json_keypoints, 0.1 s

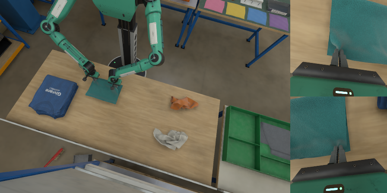R 517 -105 872, 1 0 -100, 0 -100 0, 4. L 521 103 873, 1 0 -100, 1 -100 0, 4. Base. Camera 1047 439 2123, -38 -4 -93, -28 96 8
{"right": {"points": [516.2, -104.5, 992.1, 516.9, -92.7, 872.1, 516.9, -116.4, 872.1]}, "left": {"points": [520.8, 103.5, 992.9, 521.6, 91.4, 872.9, 521.4, 115.4, 872.9]}, "base": [0.0, 0.0, 0.000]}

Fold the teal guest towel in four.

{"right": {"points": [502.5, -104.6, 975.2, 503.0, -92.0, 855.2, 503.0, -117.3, 855.2]}, "left": {"points": [507.7, 104.1, 976.9, 508.4, 93.9, 857.0, 508.3, 113.9, 856.9]}, "base": [0.0, -0.1, 0.000]}
